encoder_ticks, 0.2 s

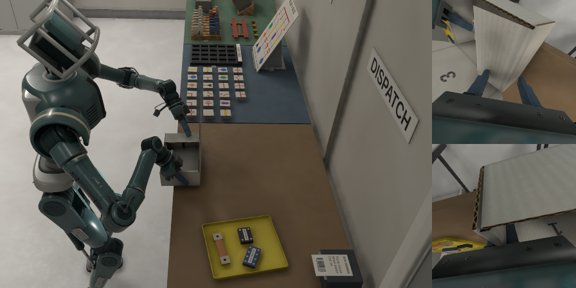R joints 44 41 -66 124 -156 93 -105, 449 -157 931, 56 -7 -83, 12 99 -1, 9. L joints 38 38 -46 114 -121 64 -124, 478 63 981, 38 -60 -70, 10 78 -61, 61. Torso joints 454. Base. Camera 387 -1314 2125, 11 75 -66, 99 -12 3
2550,2519,1299,3461,270,3103,853,9,2486,2486,1526,3345,670,2774,641,61,454,0,0,2048

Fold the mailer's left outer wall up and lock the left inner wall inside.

2550,2518,1301,3463,270,3100,856,0,2524,2440,1446,3370,498,2868,716,53,454,0,0,2048
